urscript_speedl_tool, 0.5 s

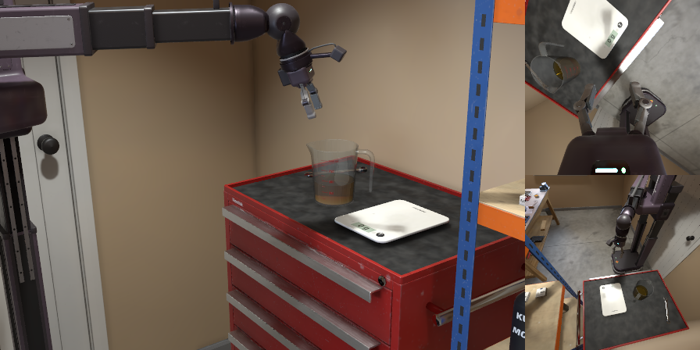R 102 323 1401, 34 94 2, -29 13 -95, 48. Camera 614, -1 31 95, 100 3 0

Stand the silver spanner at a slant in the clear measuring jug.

speedl(in_tool([-0.057, -0.229, 0.015, 0.04, -0.05, -0.28]), a=5)
rq_move(96)
